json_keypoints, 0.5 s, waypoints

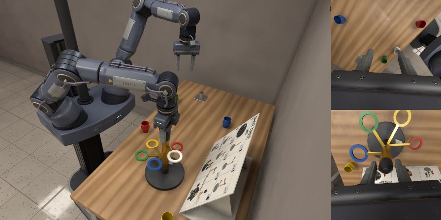R 576 -3 238, 0 0 -100, -28 96 0, 40. L 422 301 358, 0 0 -100, -70 -71 0, 54. Base. Camera 956 -454 816, -51 60 -61, 75 66 2
{"right": {"points": [575.7, -3.4, 357.6, 584.0, -31.9, 237.6, 567.3, 25.4, 237.6]}, "left": {"points": [422.0, 301.3, 478.0, 395.8, 274.8, 358.1, 447.8, 327.7, 358.0]}, "base": [0.0, 0.0, 0.000]}

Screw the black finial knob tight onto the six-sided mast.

{"right": {"points": [576.3, -3.2, 357.9, 583.2, -27.9, 237.9, 569.1, 21.8, 237.9]}, "left": {"points": [422.2, 301.2, 477.9, 396.0, 274.8, 358.0, 448.0, 327.7, 357.9]}, "base": [0.1, 0.2, 0.000]}
